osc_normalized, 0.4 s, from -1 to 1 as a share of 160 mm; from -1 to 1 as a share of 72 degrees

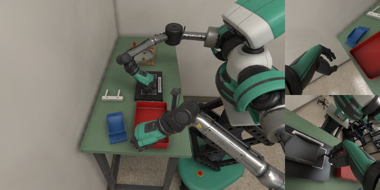R 476 -42 73, -6 0 -100, -98 18 6, 0, tips 15 38 124, 24 54 125, 6 53 125, -10 43 56, -22 41 51. L 464 332 168, 0 0 -100, -100 1 0, 21, tips 15 -29 124, 24 -65 125, 6 -64 125, -10 -40 66, -22 -39 60. Base. Camera 448 622 695, 6 -70 -71, -100 -7 -2

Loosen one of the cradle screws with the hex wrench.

[0.002, -0.002, 0.048, -0.001, 0.000, -0.014, 1.00, 0.000, 0.000, 0.000, 0.000, 0.000, 0.000, 0.000, 0.000, 0.000, 0.000, 0.000, 0.000, 0.000, 0.000, 0.000, 0.000, 0.000, 0.000, 0.000, 0.000, 0.000, 0.57, 0.000, 0.000, 0.000, 0.000, 0.000, 0.000, 0.000, 0.000, 0.000, 0.000, 0.000, 0.000, 0.000, 0.000, 0.000, 0.000, 0.000, 0.000]
